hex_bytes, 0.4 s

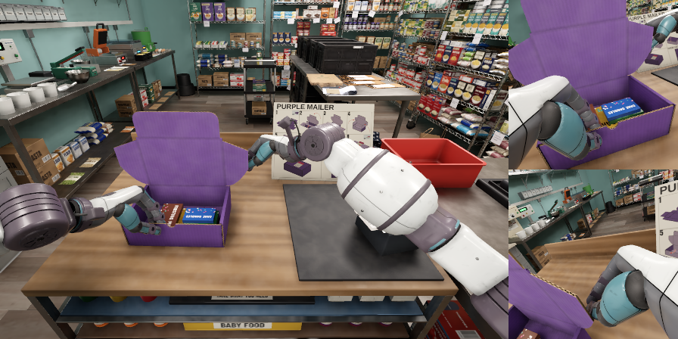R -32 377 634, -76 65 -8, -10 0 99, 0, tips 21 50 153, 25 67 155, 9 54 85. L -244 441 454, 42 89 16, -2 19 -98, 0, tips 23 -51 152, 30 -68 154, 6 -67 154. Base. Head 0 31. Camera 513, 0 52 85, 100 0 0

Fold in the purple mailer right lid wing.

85956B8B75A78219BAFFF7FD7F47F580080C802800800800800800800800800800FF3800800800800800800800800800800800800800800
